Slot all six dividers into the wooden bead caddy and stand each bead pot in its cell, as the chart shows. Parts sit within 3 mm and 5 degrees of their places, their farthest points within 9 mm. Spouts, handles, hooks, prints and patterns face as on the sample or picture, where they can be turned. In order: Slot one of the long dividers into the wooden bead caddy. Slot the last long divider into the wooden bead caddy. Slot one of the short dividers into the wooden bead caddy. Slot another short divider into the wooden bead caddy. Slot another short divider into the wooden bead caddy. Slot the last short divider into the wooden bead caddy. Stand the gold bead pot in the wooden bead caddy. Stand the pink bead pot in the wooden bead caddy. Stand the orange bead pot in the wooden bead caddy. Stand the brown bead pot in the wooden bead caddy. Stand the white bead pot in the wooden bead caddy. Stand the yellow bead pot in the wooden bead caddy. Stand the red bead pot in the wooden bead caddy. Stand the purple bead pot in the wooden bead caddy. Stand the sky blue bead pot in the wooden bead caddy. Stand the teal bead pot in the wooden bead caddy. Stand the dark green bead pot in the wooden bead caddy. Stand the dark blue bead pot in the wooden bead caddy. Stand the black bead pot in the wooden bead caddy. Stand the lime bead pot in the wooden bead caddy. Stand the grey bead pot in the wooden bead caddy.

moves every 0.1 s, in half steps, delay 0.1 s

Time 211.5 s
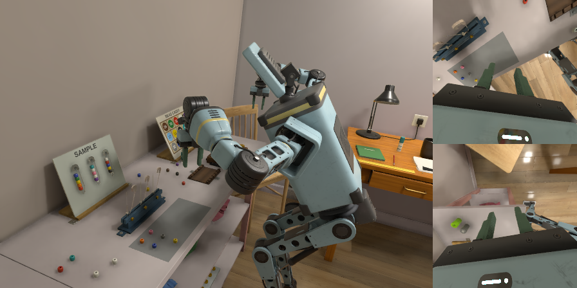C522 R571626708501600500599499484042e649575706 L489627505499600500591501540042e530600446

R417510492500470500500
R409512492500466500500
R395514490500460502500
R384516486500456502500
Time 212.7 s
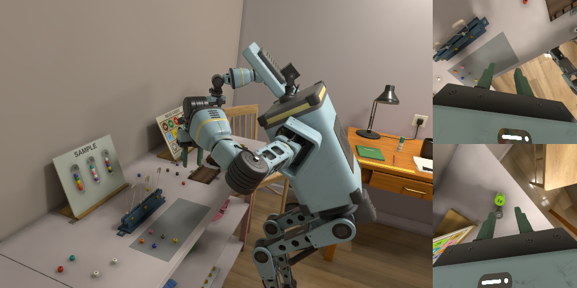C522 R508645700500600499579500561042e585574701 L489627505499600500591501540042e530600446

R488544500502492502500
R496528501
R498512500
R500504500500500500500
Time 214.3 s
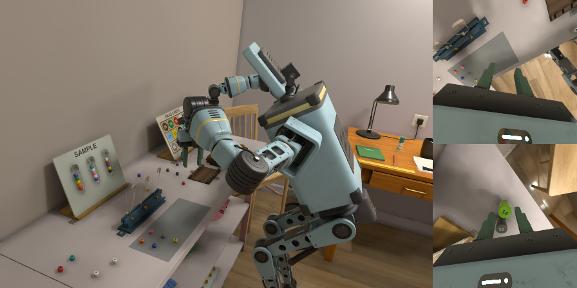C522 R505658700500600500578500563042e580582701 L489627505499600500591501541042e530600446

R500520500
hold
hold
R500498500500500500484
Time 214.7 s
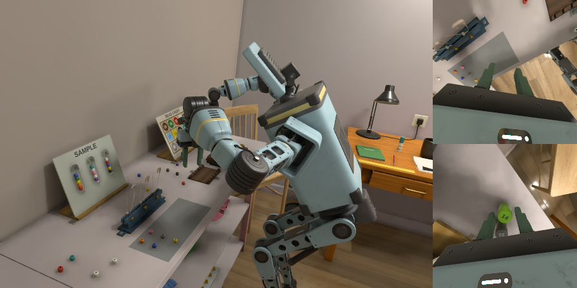C522 R505662700500600500578500563042e579584701 L489627505499600500591501541042e530600446

hold
hold
hold
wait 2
R500480498500498500493
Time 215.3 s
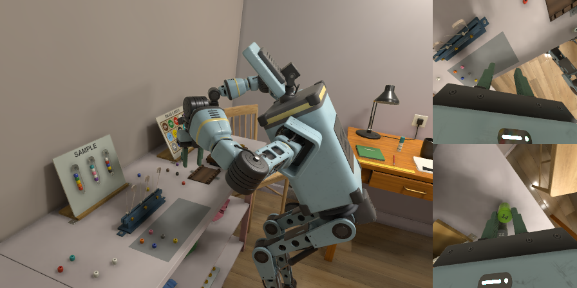C522 R505662700500600500578500563028e579583701 L489627505499600500591501540042e530600446

R501458496500496500500
R503428485500484500500
R509412468500470500500
R517416436500458500500
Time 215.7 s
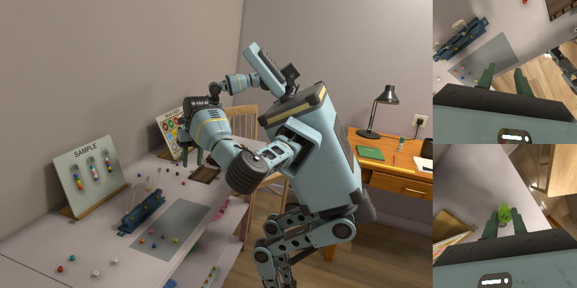C522 R506653699500600500574500567028e581580701 L489627505499600500591501540042e530600446

R526434408500450498500
R531458389500446498500
R532478381500442498500e503480491
R533492378500440500500
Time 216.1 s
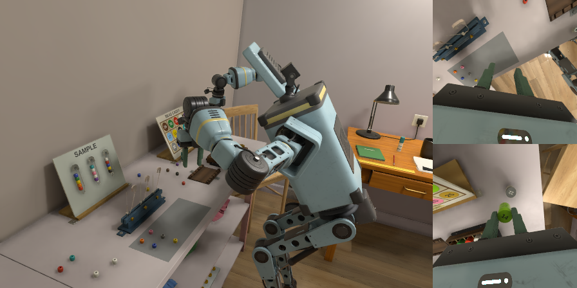C522 R512638678500600501542499591028e585571699 L489627505499600500591501541042e530600446

R535500378498438500500e486500492
R540502379498440498500e481510493
R549504386500442498500e480504489
R569504405500446500500e497494494
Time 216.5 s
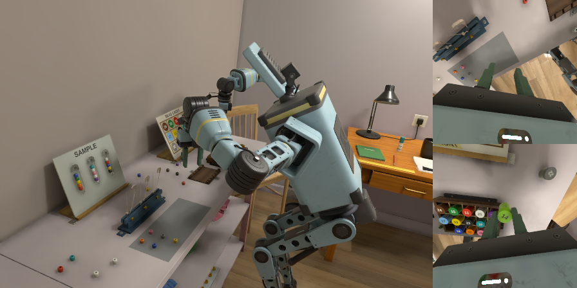C522 R519638656500600500504500600028e582570698 L489627505499600500591501540042e530600446

R585512428498450500500
R574534459498462498500
R549554481500472498500
R525554494500484498500
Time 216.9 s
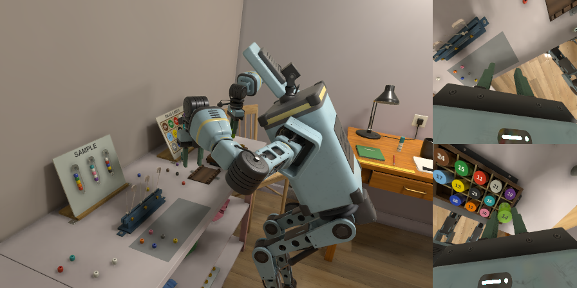C522 R536643639499600501466499594028e583569698 L489627505499600500591501540042e530600446

R510538498
R502518500
R500506500
hold
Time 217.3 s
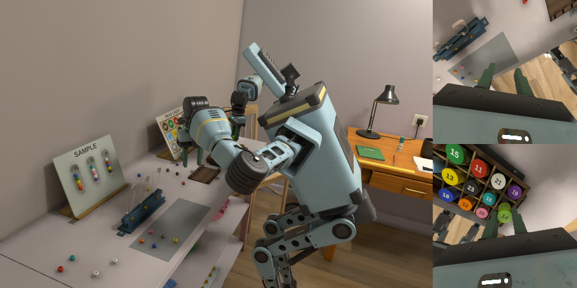C522 R538650639500600500461500592028e581572698 L489627505499600500591501540042e530600446

hold
R500512502
R500524502
R500534500e489520504
R500538500e489524506
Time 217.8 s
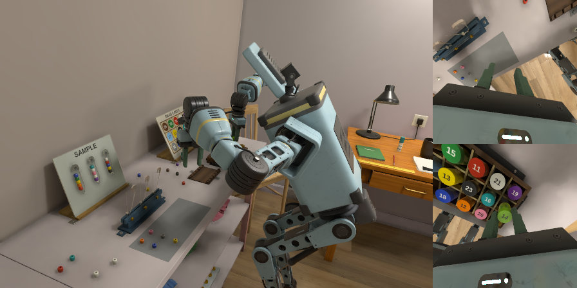C522 R538652639500600500461500592028e581574698 L489627505499600500591501540042e530600446

R500534500e491524506
R500524500e493524505
R500514500e497522509
R500508500500502500514e499518508
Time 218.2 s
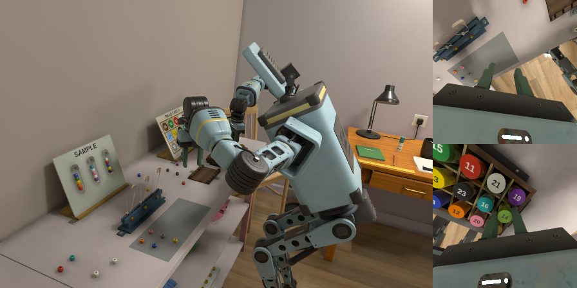C522 R538659639500600500461500592028e578579699 L489627505499600500591501540042e530600446

R500504500e498510502
Re500504502
hold
hold
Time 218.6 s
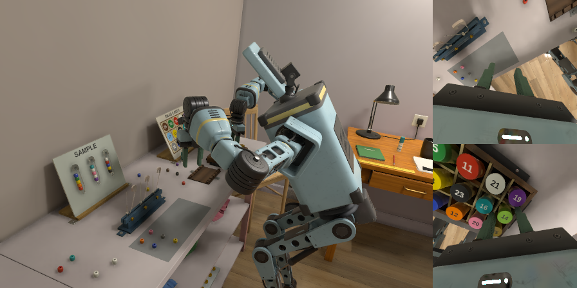C522 R538661639500600500462500593042e578581700 L489627505499600500591501540042e530600446

hold
hold
R500482500
R497462505500502500500
R484448525500510500500
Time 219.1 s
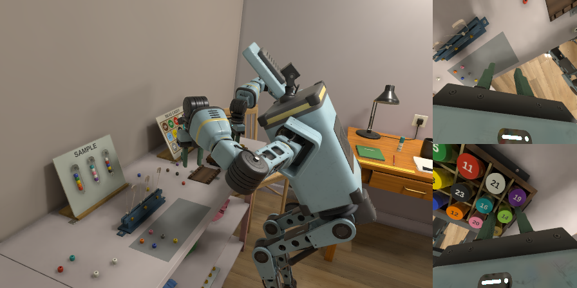C522 R538659639500600500462500593042e579581700 L489627505499600500591501541042e530600446

R471446552500520500500
R453462581500532500500e534500518
R442480600500540500500e528512519
R440496606500544500500e517518515
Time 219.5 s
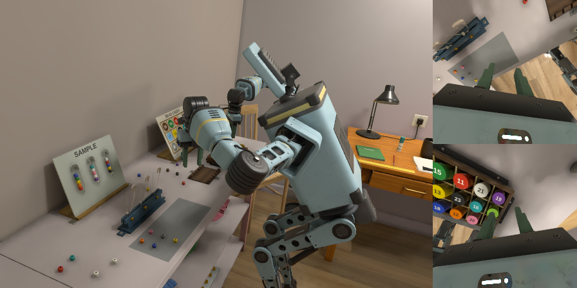C522 R532649649500600500476500597042e585578703 L489627505499600500591501540042e530600446

R440502608500544500500
R440508606502544500500
R443512603502540500500
R451514588502532502500
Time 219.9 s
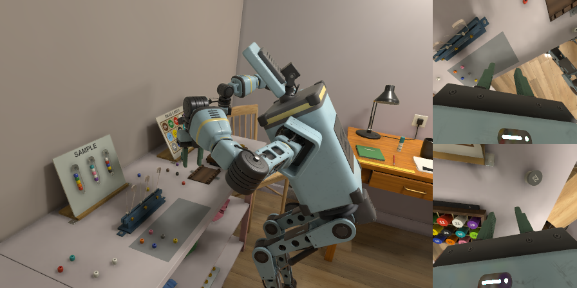C522 R519649672500600500508500600042e587581705 L489627505499600500591501540042e530600446

R460516570500522502500
R471518546500512502500
R484518527502506500500
R494510511
